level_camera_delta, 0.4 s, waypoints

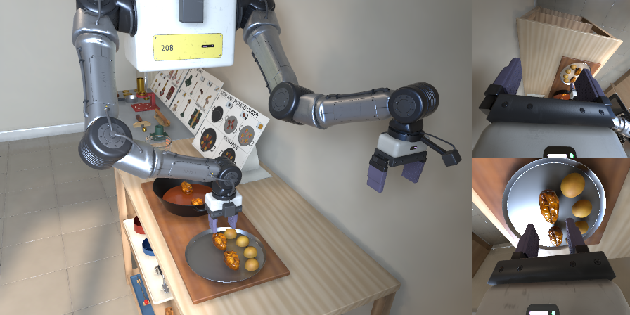R -7 683 922, -1 100 0, 91 1 41, 48. L 361 399 724, 1 100 0, -90 1 -44, 94. Base. Camera 786, 2 45 89, 100 -5 0

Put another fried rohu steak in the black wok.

R501513496500500500500 L500500500 B500500500
